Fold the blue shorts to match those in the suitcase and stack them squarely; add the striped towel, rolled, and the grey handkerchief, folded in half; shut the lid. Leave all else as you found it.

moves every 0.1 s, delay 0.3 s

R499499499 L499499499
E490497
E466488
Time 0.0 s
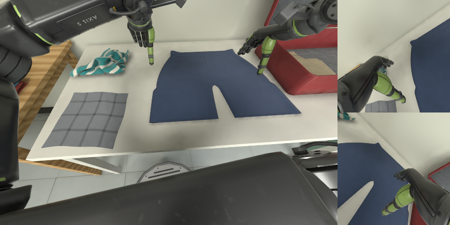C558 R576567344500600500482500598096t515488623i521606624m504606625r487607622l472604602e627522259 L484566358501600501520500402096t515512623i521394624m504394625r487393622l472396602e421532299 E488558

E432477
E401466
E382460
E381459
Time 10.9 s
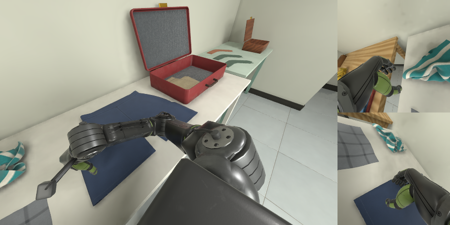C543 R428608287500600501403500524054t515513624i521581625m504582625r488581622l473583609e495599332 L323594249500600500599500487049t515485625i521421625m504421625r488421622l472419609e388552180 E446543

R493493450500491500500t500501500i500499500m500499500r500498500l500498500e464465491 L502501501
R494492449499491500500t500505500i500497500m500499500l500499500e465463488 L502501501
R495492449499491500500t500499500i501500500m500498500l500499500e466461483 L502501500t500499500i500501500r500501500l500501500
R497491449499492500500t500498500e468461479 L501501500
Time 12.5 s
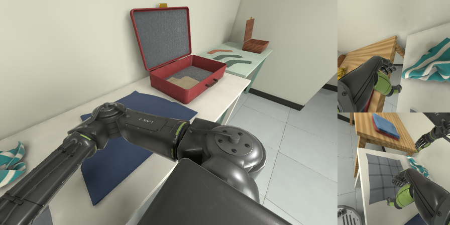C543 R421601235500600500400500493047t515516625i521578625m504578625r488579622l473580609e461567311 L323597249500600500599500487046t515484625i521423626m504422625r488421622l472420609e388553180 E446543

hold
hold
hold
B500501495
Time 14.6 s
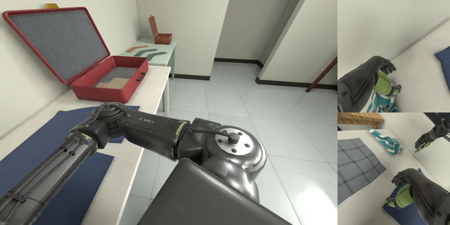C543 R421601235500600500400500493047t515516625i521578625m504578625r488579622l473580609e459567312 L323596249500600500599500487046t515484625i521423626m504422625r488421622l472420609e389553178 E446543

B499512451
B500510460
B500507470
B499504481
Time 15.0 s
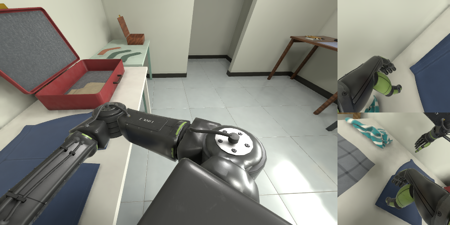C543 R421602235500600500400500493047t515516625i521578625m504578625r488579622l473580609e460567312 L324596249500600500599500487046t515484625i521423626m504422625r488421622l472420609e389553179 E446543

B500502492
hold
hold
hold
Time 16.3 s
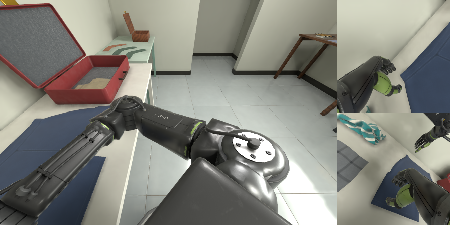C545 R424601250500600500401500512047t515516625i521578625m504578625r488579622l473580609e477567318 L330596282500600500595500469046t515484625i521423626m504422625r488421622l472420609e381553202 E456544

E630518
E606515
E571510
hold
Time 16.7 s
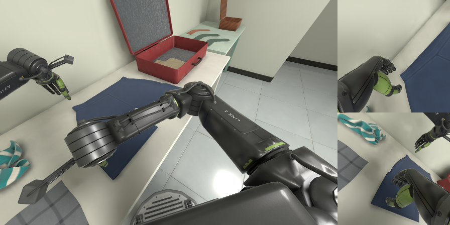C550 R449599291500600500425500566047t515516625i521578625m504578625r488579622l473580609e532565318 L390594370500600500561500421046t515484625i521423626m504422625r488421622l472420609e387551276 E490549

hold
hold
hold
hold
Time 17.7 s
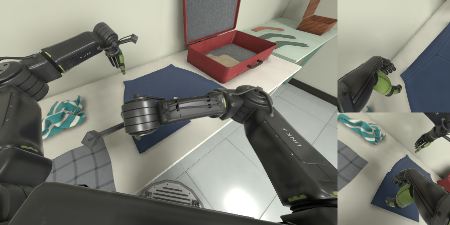C552 R471599305500600500449500586047t515516625i521578625m504578625r488579622l473580609e558564304 L440594399500600500534500406046t515484625i521423626m504422625r488421622l472420609e407550310 E509552

R500522500e501512498 L501530500500501500500
R500524499e500522496 L501530500501502500500
R501526499 L501530499
R501526499 L501529498
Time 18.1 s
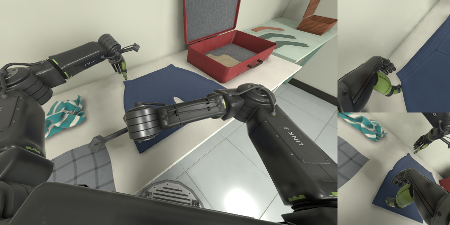C552 R471607305500600500449500586047t515516625i521578625m504578625r488579622l473580609e559565304 L440606399500600499532499405046t515484625i521423626m504422625r488421622l472420609e407555310 E509552

R501522499e501520495 L501523499
R501516499e501524493 L501515499
R501508499e500517495 L501507499
L501501499
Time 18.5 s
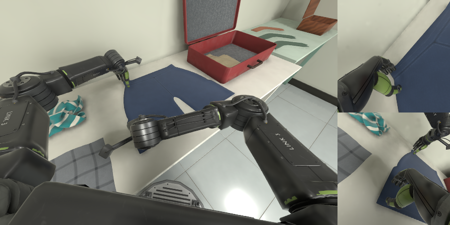C552 R471618306500600500449500586047t515516625i521578625m504578625r488579622l473580609e560574302 L440618399500600500530500405046t515484625i521423626m504422625r488421622l472420609e408560310 E509552

hold
hold
hold
hold
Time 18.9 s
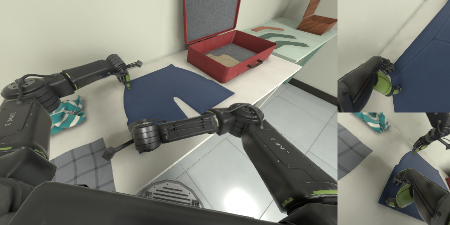C552 R471620306500600500449500586047t515516625i521578625m504578625r488579622l473580609e560578301 L440620399500600500531500405046t515484625i521423626m504422625r488421622l472420609e408561310 E509552

hold
L501498499
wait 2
R501500499 L501499499
R501501499 L501501499
R500502499 L501502499
R500503499 L501502499
R501503499 L501502499
R501502499 L501502499i500499500
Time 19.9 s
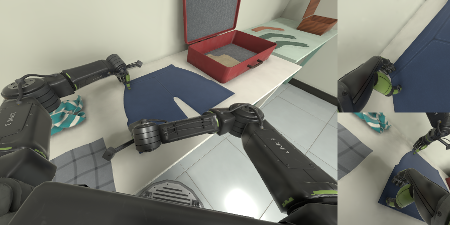C552 R471621306500600500449500586047t515516625i521578625m504578625r488579622l473580609e560578301 L440621399500600500531500405046t515484625i521423626m504422625r488421622l472420609e408562310 E509552

R501503499 L501502499
L501503499
R501503499
Lt499500500
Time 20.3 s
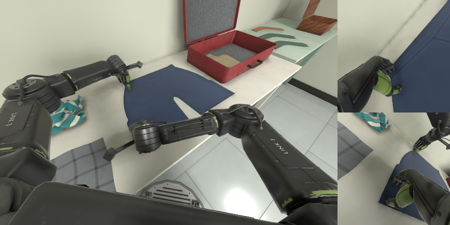C552 R471622306500600501449499586047t515516624i521578625m504578625r488579622l473580609e560579301 L440621400500600501531501405046t515484625i521423625m504422625r488421622l472420609e408562311 E509552

Ri501499500
hold
R501502499
Li501498500
hold
L501503498
hold
Rt500505500i500498500m500499500r500494500l500494500 Lt500495499i500501500m500501500r500506500l500506500
R501503500t501514498i499493499m500497499 L501503497500501501500t501486498i500506500m500503500
R500503501t502525495i499487498m500493499 L501503496501501501500t502476495i499512498m500506499
R500502501500501500500t503533489i499481496m500490498r500497500l500497500 L501503496501500501500t503467489i499519496m500510498r500503500l500503500
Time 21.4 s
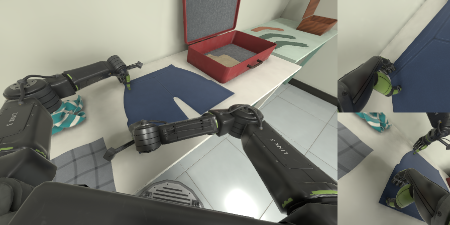C552 R471622306500600501449499586047t515516624i521578625m504578625r488579622l473580609e560579301 L440622400500600501531501405047t515484625i521423625m504422625r488421622l472420609e408562311 E509552

Rt502526490i500483496m500490498r499495500l500495500 L501502496501500500500t502474491i500517496m500510498r500505500l500504500
R500501499t501510497i500491498m500492499r499493500l500493500 L501502496500500500500t501491497i500510498m500507499r500506500l500506500
R500501500t500502500i500494499m500496500r500495500l500495500 L501501496t498526509i501490504m500497503r499500500l501500500
R500502500t499492504i500500501m500501502r500499500l500499500 L501501496i500487504m500494504
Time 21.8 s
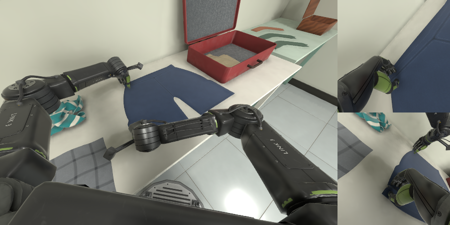C552 R471622307500600501449499586006t517544618i520563623m504569623r488572622l472573609e560579301 L440622399499600503530504405005t517454617i520437623m504431623r488428622l472427609e407562310 E509552

R500502500t499484506i500504502m500503502r500502500l500502500 L501502496t498518505m500496503r500499500l500499500
R499502501t499482505i500506502 L501504497t499507502i500492502m500498502r500501500
R499503501t499487503i500505502m500502502r500499500l500499500 Lt499499500i501500500m501500500r500507500l500507500
R500503501t499490503i501504502m500501502l500499500 L500504497t500493499i500505499m500502499
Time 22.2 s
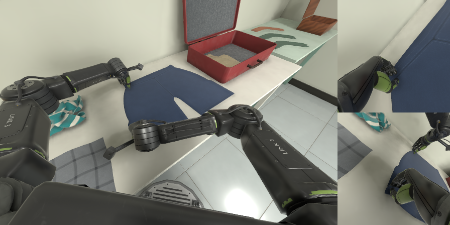C552 R471623307500600501449499586005t516543619i521562623m504565623r487566622l472568609e560579301 L440622398499600504530504405020t516468623i521435625m504432625r487430622l473428609e407562310 E509552

R500503501t500501501i500501501m500501501r500495500l500495500 L501504496t501483495i500510497m500505498
Rt501515496i500494498m500498499r500495500l500495500 Lt503473490i499515496m500508498
R500503500t503528490i499487496m500494498r500495500l500495500 L501503496t503473488i499516495m500508498
R500502501t504530487i500484495m500492498 Li500512496m500507498r500502500l500502500
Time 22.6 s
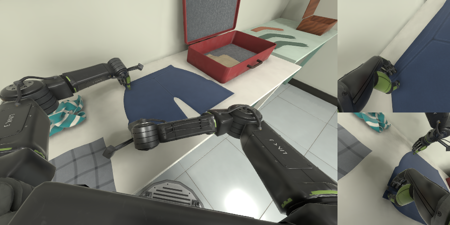C552 R470622308500600501449499586021t515529624i521565625m504565625r487566622l472568609e559579301 L440622398499600504530504405019t516467623i521434625m504432625r487436622l473434610e406562310 E509552

R500501500t503522489i500487495m500493498r500498500 L501502496i500513496m500505499r500503500l500503500
R501499499t503522489i499485495m500494498r500498500l500498500 L501498499500500500500t499519508i500498502m500499503r500502500l500502500
Rt503523488m500494498r500498500l500498500 Lt499509505i499499500m500496502r500502500l500502500
Ri499484494m500493498r500498500l500497500 Lt501492498i499507498m500502500r500503500l500503500
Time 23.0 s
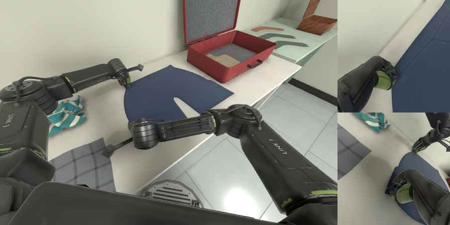C552 R470622308500600501449499586002t516543621i521560624m504561624r487561622l472563609e559579301 L441622397499600504530504405000t516448617i521441623m504442622r487438622l473436610e406562309 E509552

Rt504524488i500483494r500497500 Lt504472486i499514494m500507497r500503500l500503500
Ri500482493m501493497l500498500 Lt503476487
Lt500516505i501497502m500496503r500499500
Rt502517492i499485495m501494498r500498500l501498500 Li501498502m500496503r500497500l500497500
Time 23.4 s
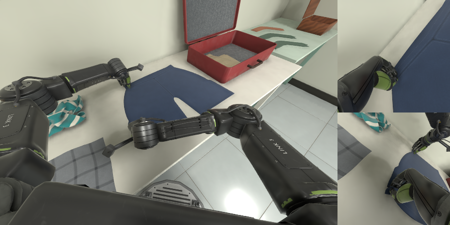C552 R470622308500600501449499586001t515544621i520560624m504559624r487558622l472560609e559579301 L441622397499600504530504405000t516451620i521443624m504442623r487442622l472440610e406562309 E509552

Rt501510496i499489497m500496499 L500499499r500498500
Rt500505498i499492498m500498500 L500497499
Rt500502500i500494499 L501495498t499507501i500495501m500495501r500497500l500497500
Rt500501500i500495499m500499500 L501493498t499504501i500497501m500497501r500499500l500500499
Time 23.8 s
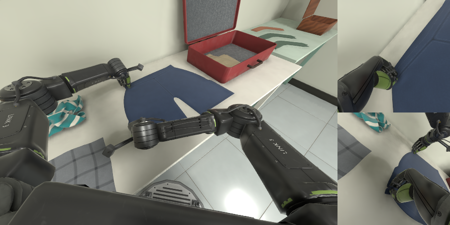C552 R470622308500600501449499586001t516544621i521561625m505559624r487556622l472558609e559579301 L441621397499600504530504405004t515461623i521442625m504442625r487441622l472439609e406562309 E509552

Rt500499500i500497499 L501491496t500510500i500491500m500491500r500491500l500492500
Rt500499500r500499499l500499500 L502492493500501500500t500505500i500496500m500496500r500495500l500495500
Rt500498501i500498500m500500501 L502494492500502500500t500510499i500491499m500491499r500490500l500489500
Ri500499500r500499500 L502496492500502500500t500504500i500496500m500496500r500495500l500496500
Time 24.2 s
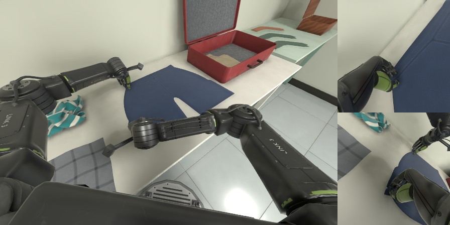C552 R470622308500600501449499586003t515541623i521559625m504559625r487555622l473557609e559579301 L441620396499600504530504405015t515468625i521437626m504438626r487438622l472437609e405561308 E509552

Rt500499501 L502497491500502500500t500510500i500491500m500490500r500490500l500490500
L501497491t500503500i500496500m500496500r500496500l500497500
Rt500499500 L501498491500501500500t500509500i500491500m500491500r500492500l501492500
L502498491499502500500t500502500i500497500m500497500r500498500l500497500
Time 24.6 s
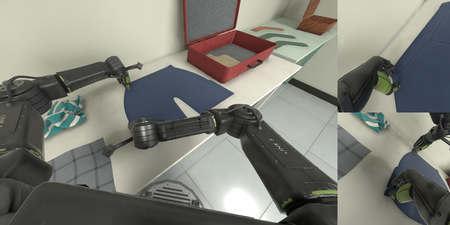C552 R470622308500600501449499586005t515539623i521559625m504559625r487555621l473556609e559579301 L442618394499600504528504404032t515477624i521429626m504430625r487429622l472427609e403561307 E509552

L502499491t500507500i500494500m500494500r500494500l500494500
L502498493m500496500l500496500
hold
Ll500499500
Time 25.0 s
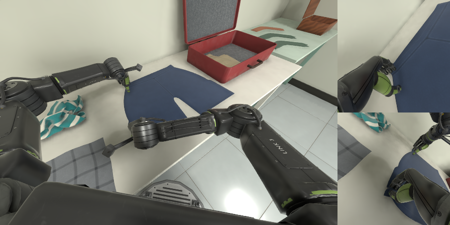C552 R470622308500600501449499586005t515538624i521559625m504559625r487554622l473556609e559579301 L442618390499600503525503403048t515485625i521421626m504421625r487421622l473419610e400560305 E509552

Rt500499501
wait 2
Rr500499500
Rl500499500
hold
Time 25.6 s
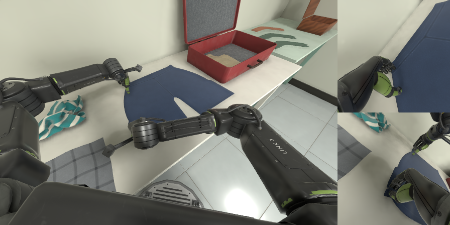C552 R470622308500600501449499586006t515538624i521559625m504559625r487554622l473556609e559579301 L442618389499600503525503403056t514489624i521418626m504417625r487417622l472415610e400560305 E509552

hold
L500502493501503500500
L500505488501506500500
L499506486501507501500
L500505488501507500500
L500503492
L501500497500502500500
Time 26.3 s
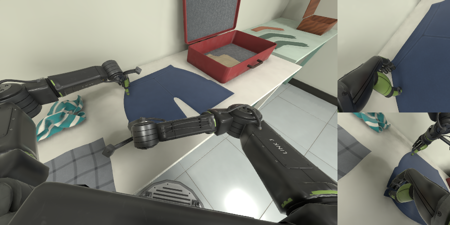C552 R470622308500600501449499586006t515538624i521559625m504559625r487553622l473555609e559579301 L442619386499600504521504402056t514489624i521418626m504417625r487417622l472415610e398560303 E509552

L501499499
hold
Rt500502500i500498500m500499500
Rt502513496i499492498m500497499 L501500499
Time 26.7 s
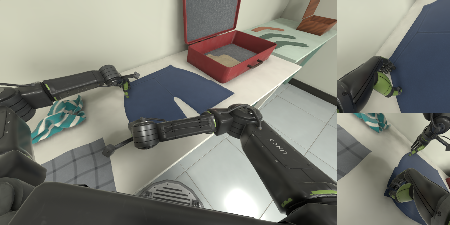C552 R470622308500600501449499586006t515538624i521559625m504559625r487553622l473555609e559579301 L442621383499600505514505401056t515489624i521418626m504417625r487417622l472415610e395561301 E509552

R500502499t503525489i499486495m500493497 L501501499
R500503499t505533482i499480491m500490495r500499500l500499500 L501503499
L500503499
Ri497481492 L500504499t501500500
hold
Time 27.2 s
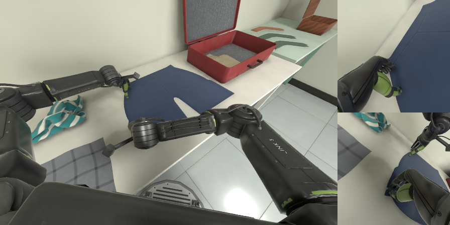C552 R470622309500600501449499586001t515541623i521557625m504557625r487554622l473555609e559579301 L442621383499600505514505401056t514489624i521418626m504417625r487417622l472415610e395561301 E509552

R501503499t505531483r500498499 Lt502500500
hold
hold
hold
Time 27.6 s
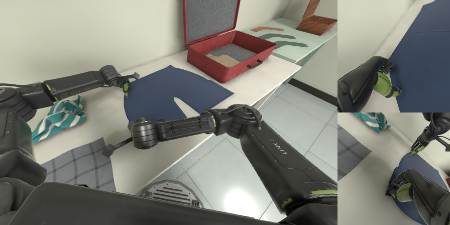C552 R470622309499600501449499586000t513543623i520558625m503557624r487553622l473554609e559579301 L442621384500600504514504401057t514489624i521418626m504417625r487417622l472415610e395561301 E509552

hold
hold
hold
Lt502501501
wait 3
Lt503501500
L500504499499500500500
hold
L501503499499500500500
Lt502500500
hold
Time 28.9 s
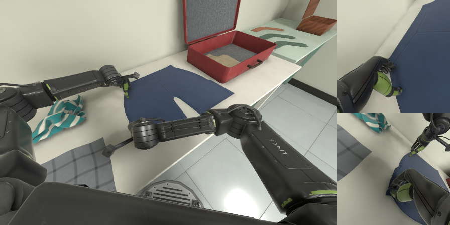C552 R470622309499600501449499586000t513543623i520558625m503557624r487553622l473554609e559579301 L442621384500600503514503401057t515490625i521418626m504417625r487417622l472415610e395561301 E509552

hold
Li500499499
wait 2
L501503499
L501503499499499500500
L501504499498499500500
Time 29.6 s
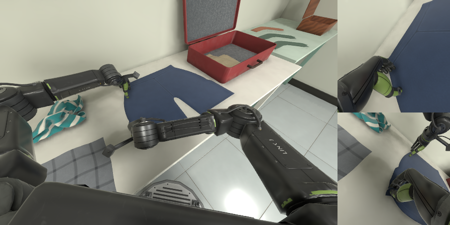C552 R470622309499600501449499586000t513543623i520558625m503557624r487553622l473554609e559579301 L442622384500600502514502401057t515489624i521417625m504417625r487417622l472415610e396561302 E509552

Ri500480491
Li500500501
Lm501499500
hold
Lt501500500
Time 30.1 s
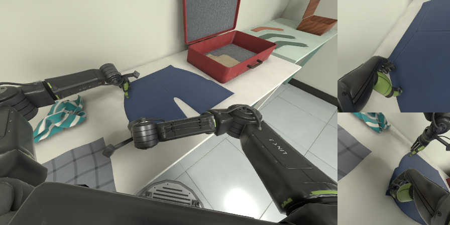C552 R470622309499600501449499586000t512543623i519558625m503557624r487553622l473554609e559579301 L442622384500600501515501401057t516490624i521417625m504417625r487417622l472415610e396561302 E509552

hold
Lt501499500
Lm500500501
Lt500495500i500502500m499501500r500505500l500505500
L501504498t500485499i500507500m499504500
L501504497t501473495i499514498m500507499l500504500
Lt503465490i499520496m500511498r500504500l500503500
L500505497t502473491i500518496m500511498r500507500l500506500
L500504496t501492499i500510499m500508500r500509500l500509500
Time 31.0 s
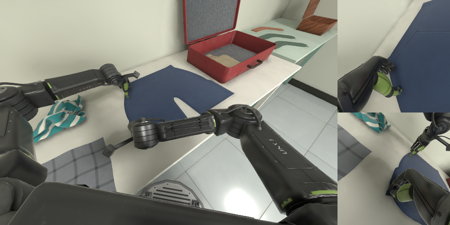C552 R470622309499600501449499586000t512543623i519558625m503557624r487553622l473554609e559579301 L442622384500600501515501401047t515482624i521420626m504419625r487421622l472420610e396561302 E509552

Lt499503503i500503501m500503501r500506500l500506500
L500503496t498513505i500497501m500498501r501500500l500500499
Lt498520506i500492502m500496502r500497500l500497500
L500504496t499520505i500491502m500496502r500496500l500497500
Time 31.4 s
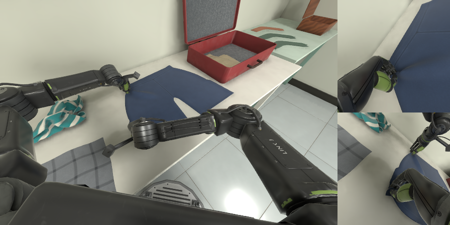C552 R470622308499600501449499586000t512543623i519558625m503557624r487553622l473554609e559579301 L442622383500600502515501401005t517455618i521437623m504432623r487430622l472428610e396561301 E509552

L500504496t499513503i500494502m500499502r500500499l501500500
Lt500510501i501495501r500501500l500501500
L500505497t500500501i500499500r500507500l500506500
Lt500493499i500503500m500501500l500506500
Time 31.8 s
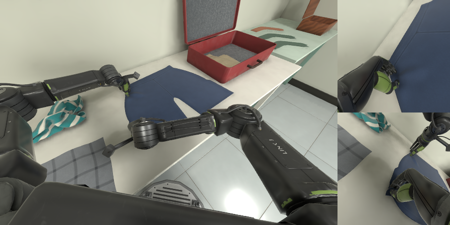C552 R470622309499600501449499586000t512543623i519558625m503557624r487553622l473554609e559579301 L442622383500600502515502401024t515470623i521432625m504429624r487428622l472426609e395561301 E509552

L500505496t501483496i500508498m500503499
L500505496t503473490i500515496m500507497
Lt504472487i499517495m500509497r500501500l500502500
L500504496t502481491i499513496r500502500l500502500
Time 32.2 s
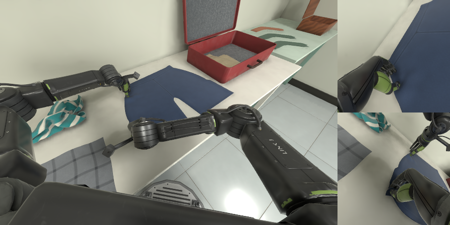C552 R470622309499600501449499586000t512543623i519558625m503557624r487553622l473554609e559579301 L442622382500600501515501401024t515470623i521431625m504430625r487434622l473431609e395561301 E509552

Li499512497m500505500r500503500l500503500
L500504496t502486494i500514496m500504500r500503500l500503500
Lt502486493i500515495m500505499r500504500l500504500
L500505496t502485493i500516495r500504500l500504500
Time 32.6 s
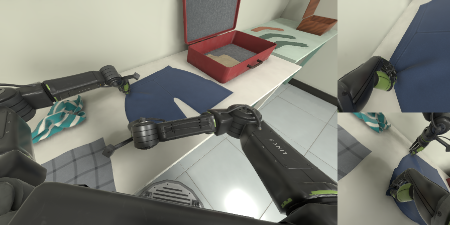C552 R470622309499600501449499586000t512543623i519558625m503557624r487552622l473554609e559579301 L442622382500600502515502401000t516451617i520438623m504439622r487436622l473434609e395561301 E509552

Lt502484492i499517495m500505499
L501506495i499518494r500502500l500502500
L501506495t502483490i499519493m501506498r500502500l500502500
L500506495t503482490m501506498r500502500l500502500
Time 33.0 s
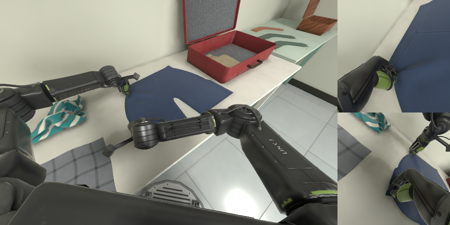C552 R470622309500600501449499586000t512543623i519558625m503557624r487552622l473554609e559579301 L442622381500600502515502401000t517450618i521438624m504440623r487440622l472438609e395561301 E509552

L500505495
Lm500506498r500501500
Lt502482490i499520493r500501500l500501500
Lm500507498
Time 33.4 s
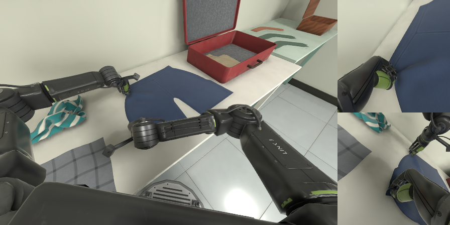C552 R470622309499600501449499586000t512543623i519558625m503557624r487552622l473554609e559579301 L442622381500600502515502401000t517450619i521438625m504441624r487443622l472441609e394561300 E509552

L501506496t502481489i499521492m500507497r500501500l500501500
L501506496i498521492r500501500l500501500
Lt502480489m501507497r500501500l500501500
L501505497r500501500
Li499521492l500501500
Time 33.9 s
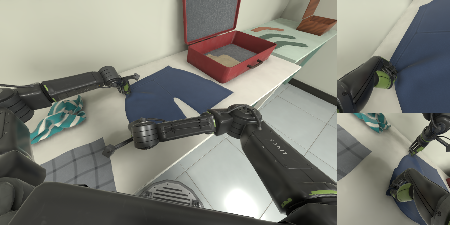C552 R470622309500600501449499586000t512543623i519558625m503557624r487552622l473554609e559579301 L442622381500600502515502401000t517450619i523439625m504443624r487444622l472442609e394561300 E509552

Lt503480488i499522491r500501500
Lt503479488r500501500l500501500
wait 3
Li502523491
Lm500507497
